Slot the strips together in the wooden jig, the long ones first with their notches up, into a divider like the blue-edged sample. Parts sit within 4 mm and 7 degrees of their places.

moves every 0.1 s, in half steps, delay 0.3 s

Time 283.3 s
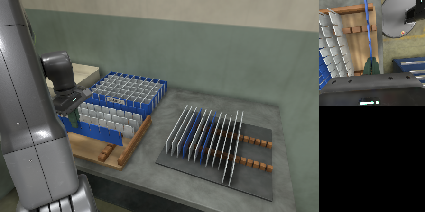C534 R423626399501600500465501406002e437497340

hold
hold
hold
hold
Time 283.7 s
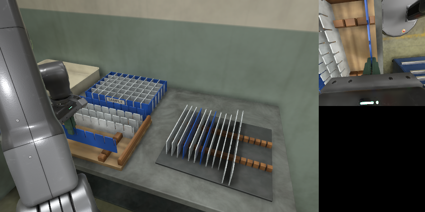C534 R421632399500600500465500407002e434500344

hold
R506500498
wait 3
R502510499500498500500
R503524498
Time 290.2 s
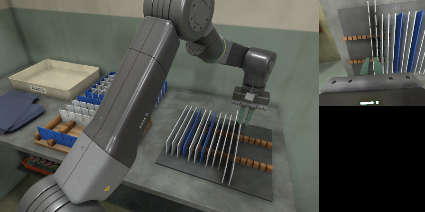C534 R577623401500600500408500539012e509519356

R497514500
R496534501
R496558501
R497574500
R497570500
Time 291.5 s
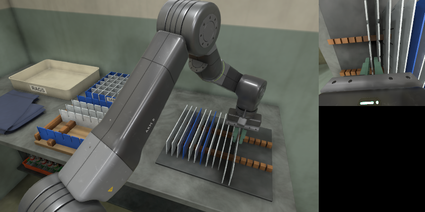C534 R576646402500600500408500539012e515529363

hold
hold
hold
hold
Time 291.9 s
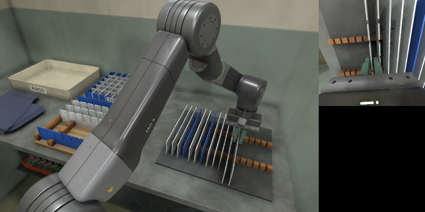C534 R576646402500600500408500539002e515529362

R497482500
R497462500
R497434500
R494416499
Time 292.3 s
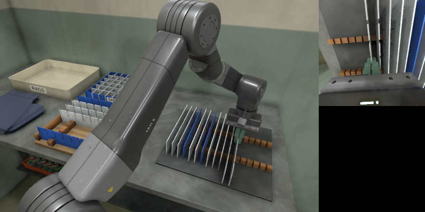C534 R576645402500600500408500539002e515528362

R480410500
R460418503500498500500
R429446508500490500500
R403478510500482500500
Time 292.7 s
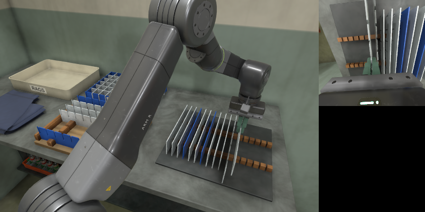C534 R575628402500600500408500539002e510520357

R394494511500474500500
R396498510500468500500
R398498511498464501500
R398498511498462501500
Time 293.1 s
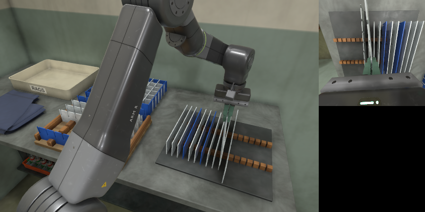C534 R556621404500600500404500527002e497511354

R398498511500462500500
R398500511501464502500
R398498511501464502500
R400498509500464500500
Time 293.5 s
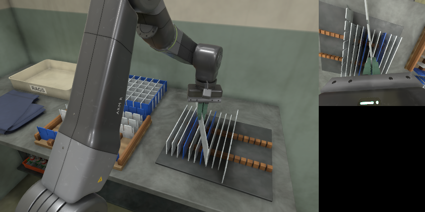C534 R534621407501600500400501499002e484505352

R400498509500464500500
R400498512501462502500
R400500509501462502500
R400500509500464500500
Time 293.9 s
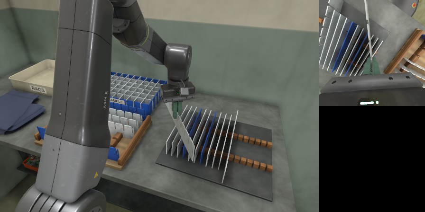C534 R511621409501600500404501471002e473501350

R400498509500464500500
R398498511500464503500
R400498509500464503500
R400498509500464500500
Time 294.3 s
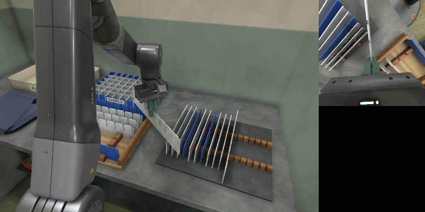C534 R489621412501600500416501445002e463499349

R400498509500464500500
R401498511501462502500
R401500511501462502500
R400500509500464503500
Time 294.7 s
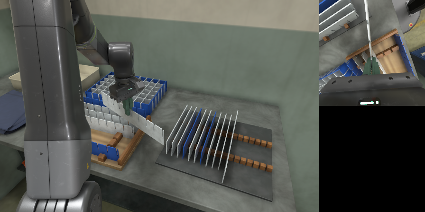C534 R467621415501600500435500424002e454499348

R398498511498468501500
R398502511500474500500
R410522509501484502500
R430542507501492502500
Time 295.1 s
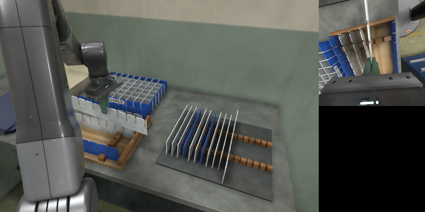C534 R444621417500600500458500409002e445500349

R462546503
R490540500
R502522499
hold
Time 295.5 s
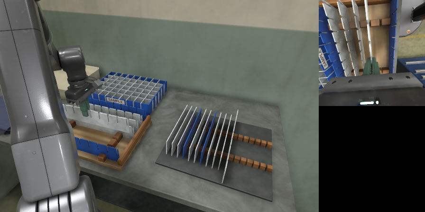C534 R428629419501600500466500406002e436504354

hold
hold
hold
R505498496
R506498495
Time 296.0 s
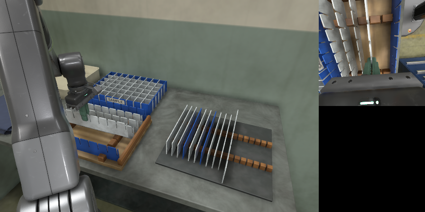C534 R428632419500600500466500406002e436505356

hold
hold
hold
R502512499
R502528499
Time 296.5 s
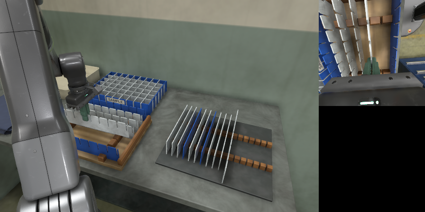C534 R429632419500600500466500406002e436505356

R502534499
R502534496
R502530496
R500526497
R500520497
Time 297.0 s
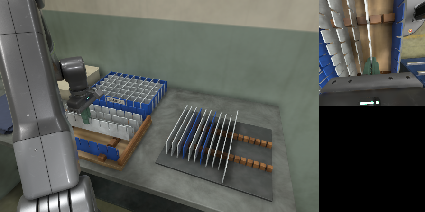C534 R429638419500600500466500406002e434508360

R502514499
R502506499
hold
hold
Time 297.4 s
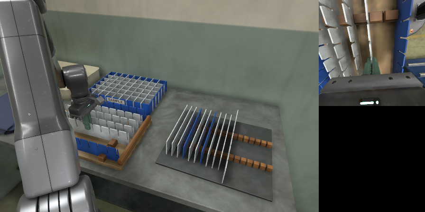C534 R429643419500600500466500406002e433511363

R502498499
hold
hold
hold
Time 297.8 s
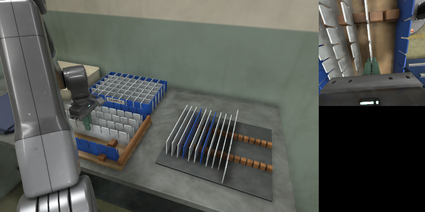C534 R429644419500600500466500406002e433511363

R500498497500500500510
hold
hold
hold
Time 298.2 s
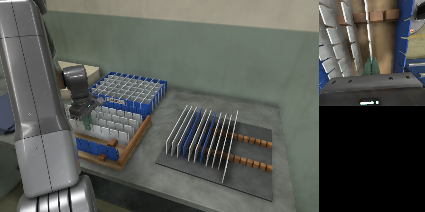C534 R429644419500600500465500406002e433511363

R502498499
R502486499
R503468498
R505438496501502502500
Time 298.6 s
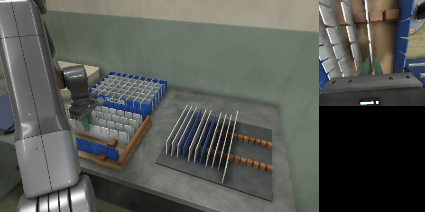C534 R429644419500600500465500406012e433511363

R512414496500506500500
R540414493500514500500
R570432490500524500500
R592462489500530500500
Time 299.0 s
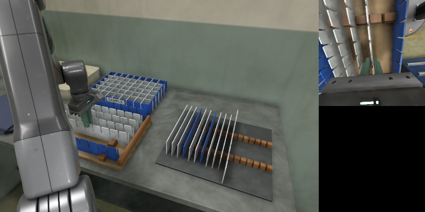C534 R430634419500600500464500407012e437505356

R600486488500534500500
R605498487500536500500
R606500486499538498500
R606500486499538498500
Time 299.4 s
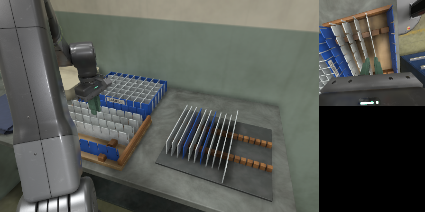C534 R446622417500600500447500415012e447500349

R605500487500536500500
R605500487502536499500
R605500487500536497500
R605500487499536498500
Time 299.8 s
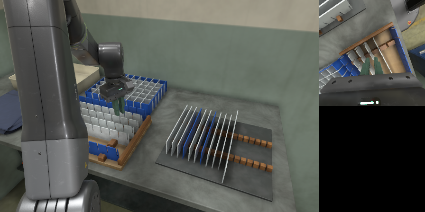C534 R469622415499600500425499434012e457499349

R603500488500536500500
R603500488502536499500
R604500485500536497500
R604500485499536498500
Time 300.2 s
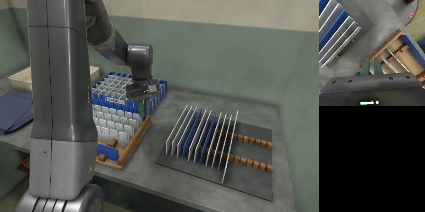C534 R493622412499600500410499457012e467500350

R603500488500538500500
R603500488500538500500
R602500487499536498500
R602500487500536497500
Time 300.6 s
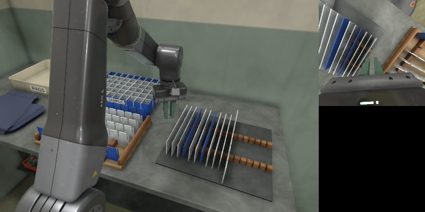C534 R516623410500600500401500484012e478503352

R603498488502536499500
R605498487500536500500
R605500487499536498500
R602500487499530498500
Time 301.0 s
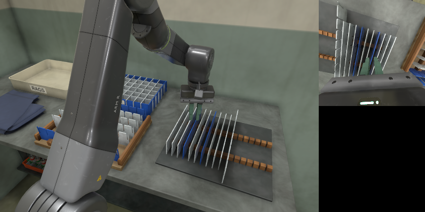C534 R539623407500600500401500512012e490508354

R596500489502522499500
R574500490502512499500
R548498494
R522498496
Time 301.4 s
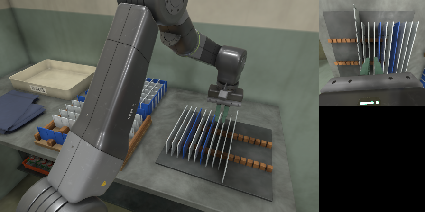C534 R562623405499600500407500536012e503515356

hold
R497498500
hold
hold
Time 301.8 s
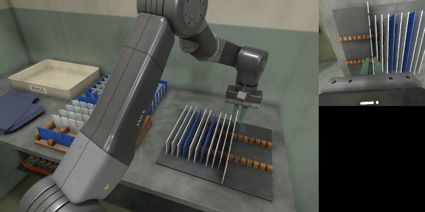C534 R572623403500600500408500539012e507518356

hold
R496498498
R493498500500502500500
hold
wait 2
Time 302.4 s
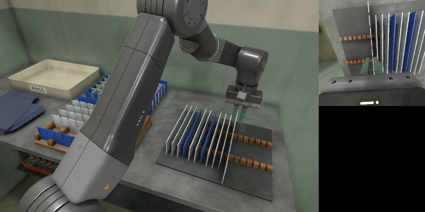C534 R572623403500600500408500539012e506517356

R499514498
R499534498
R498558497
R499572498499498498500
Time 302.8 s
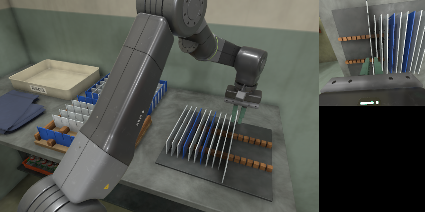C534 R571624404500600500408500540012e507518357

R499568498
R497554500
R496540498
R496530498
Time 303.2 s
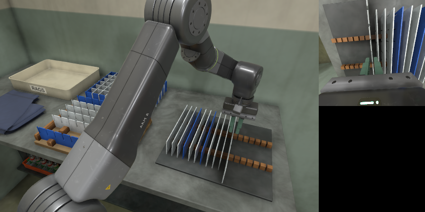C534 R571639404500600499408500539012e511524361

R497514500
R499504498
hold
R499498498500500500488
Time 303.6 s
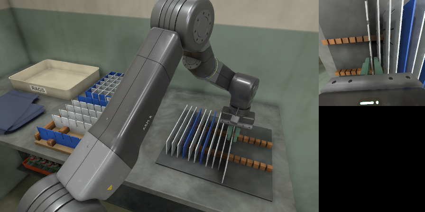C534 R571646404500600500408500539012e512527364

hold
R497498500
hold
hold
hold
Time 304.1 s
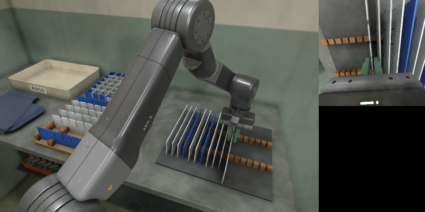C534 R571646403500600499408500539012e513527364

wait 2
R497482500
R497462500
R499434498
R496416498
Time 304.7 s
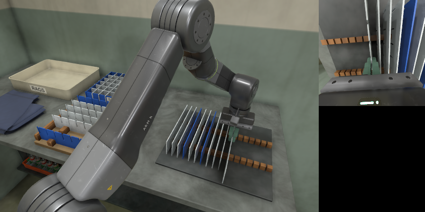C534 R571646404500600499408500539002e512527363

R482410499
R461416501500498500500
R430446502500492500500
R402478503500482500500
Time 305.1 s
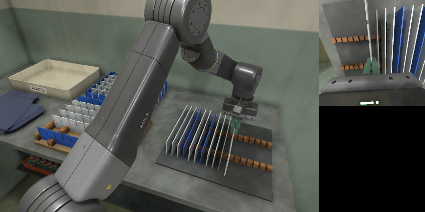C534 R571631403500600500408500539002e507519358

R394494504500472500500
R397498502500466500500
R400498502501464502500
R400498502501464502500
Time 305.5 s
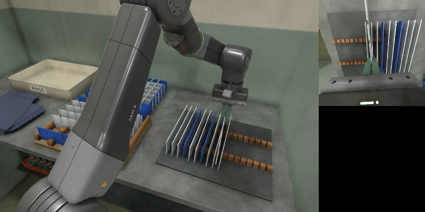C534 R554621404501600500404501530002e494509354

R400498502500464500500
R400498502500464500500
R400498502498464501500
R401500501500464503500
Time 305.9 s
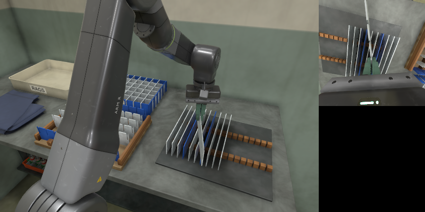C534 R532621405501600500400501502002e482503351

R401500501501464502500
R400498502500462500500
R400498502500462500500
R401498501501464502500
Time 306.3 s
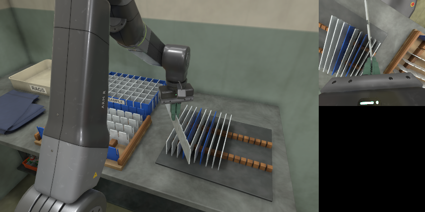C534 R510621406500600500403500475002e471500348

R402498503501464502500
R402498503500464500500
R401500501498464501500
R401500501500464503500
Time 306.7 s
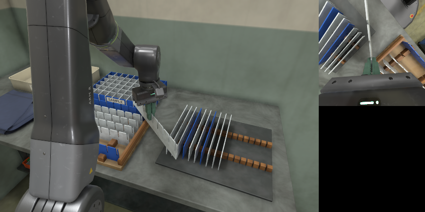C534 R488621407501600500414501448002e461497345

R402498503501464502500
R402498503501464502500
R402498503500462500500
R401500504500464500500
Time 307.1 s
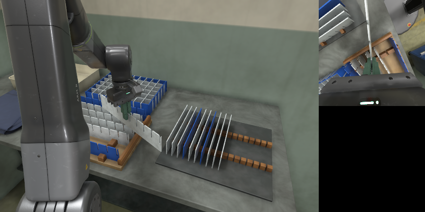C534 R466621408500600500432500427002e453497343

R398500503500468503500
R398502501500472503500
R411522501500482500500
R431542501500492500500
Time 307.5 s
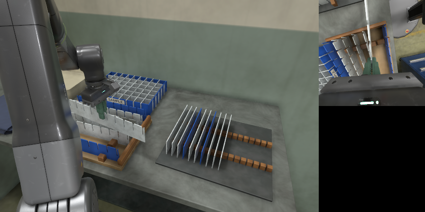C534 R444621409501600500455501411002e444497343

R461548501
R487538500
R502520499
R503506498
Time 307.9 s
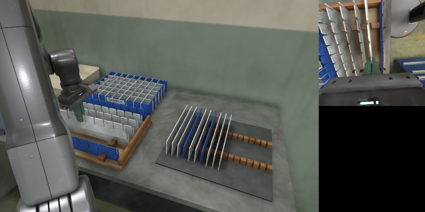C534 R426628409501600500466500406002e435501348

hold
hold
hold
hold
